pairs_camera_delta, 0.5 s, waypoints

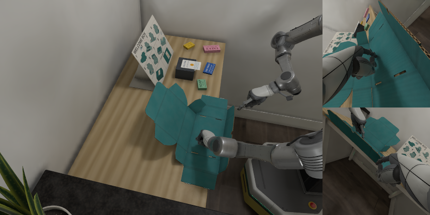R 478 3 1324, -20 68 71, -98 -11 -17, 0, tips 27 85 102, 31 119 131, 6 44 70, -11 41 63. L 185 190 1177, -39 57 73, -4 77 -63, 0, tips 27 -85 102, 32 -117 131, 5 -44 70, -11 -40 63. Base. Camera 1806, 0 -66 -75

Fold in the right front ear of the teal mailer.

R: position x=-80 y=-12 z=-1 rotation rx=+0.6 ry=-3.0 rz=-6.3 thumb thumb_x=+0 thumb_y=+0 thumb_z=+0 index index_x=+0 index_y=+0 index_z=+0 middle middle_x=+0 middle_y=+0 middle_z=-1 ring ring_x=+0 ring_y=-1 ring_z=+0 | L: position x=-1 y=+10 z=+7 rotation rx=-3.1 ry=-0.3 rz=+0.1 thumb thumb_x=+0 thumb_y=+0 thumb_z=+1 index index_x=+3 index_y=+9 index_z=+3 middle middle_x=+0 middle_y=+0 middle_z=+0 ring ring_x=+0 ring_y=+0 ring_z=+0 | base forward=+0 left=+0 turn_left=+0.0
